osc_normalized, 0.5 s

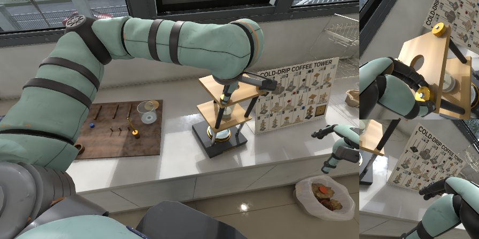R 398 -227 1053, 0 0 -100, 100 0 0, 81, tips 13 -10 103, 18 89 104, 3 90 105. L 462 29 1102, -1 0 -100, -100 -1 1, 21, tips 13 -21 105, 20 -53 105, 5 -55 105. Base. Head 22 45. Camera 123 29 1383, 58 27 -77, 37 -93 -4

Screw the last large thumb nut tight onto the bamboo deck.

[-0.003, -0.001, 0.001, 0.000, 0.000, 0.000, -1.00, 0.000, 0.000, 0.000, 0.000, 0.000, 0.000, 0.000, 0.000, 0.000, -0.003, -0.001, 0.001, 0.000, 0.000, 0.000, 0.88, 0.007, -0.054, -0.034, -0.008, 0.034, -0.015, -0.001, 0.031, -0.015, 0.000, 0.000, 0.000, 0.000, 0.000]
